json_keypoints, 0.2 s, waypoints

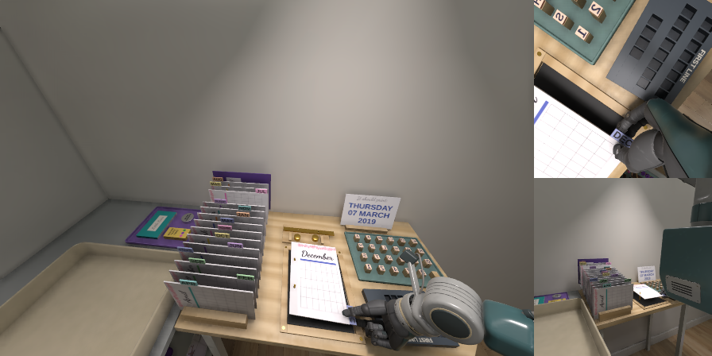R 329 -211 47, 21 83 -52, 0 -54 -84, 4, tips 14 37 124, 24 57 125, 6 56 125, -10 43 56, -22 42 50. Base. Camera 140 -5 581, 84 0 -55, 0 -100 0
{"arm": {"points": [303.5, -309.7, 109.5, 329.0, -204.2, 56.9, 329.1, -217.1, 36.6], "thumb": [14.4, 37.1, 123.6], "index": [24.1, 56.7, 125.4], "middle": [5.6, 55.5, 124.6], "ring": [-9.8, 43.0, 55.8], "little": [-21.9, 41.9, 50.5]}, "base": [0.0, 0.0, 0.000]}

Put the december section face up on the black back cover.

{"arm": {"points": [302.3, -322.4, 114.7, 328.5, -216.8, 61.6, 328.5, -234.7, 35.5], "thumb": [14.4, 32.7, 123.6], "index": [24.1, 60.0, 124.3], "middle": [5.7, 61.1, 124.6], "ring": [-9.8, 42.0, 57.3], "little": [-21.4, 39.9, 52.5]}}
